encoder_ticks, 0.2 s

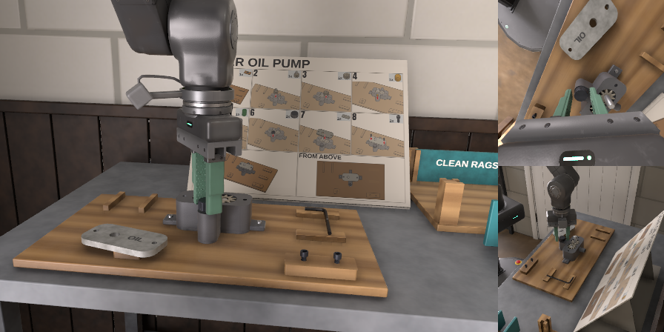R joints -11 40 96 0 44 53, 518 19 75, 0 0 -100, 67 74 0, 33. Torso joints 471. Camera 33 -207 272, 91 31 -27, 33 -94 3
1928,2504,3140,2046,2547,2647,33,471

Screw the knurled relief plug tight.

1928,2504,3140,2046,2547,2334,33,471
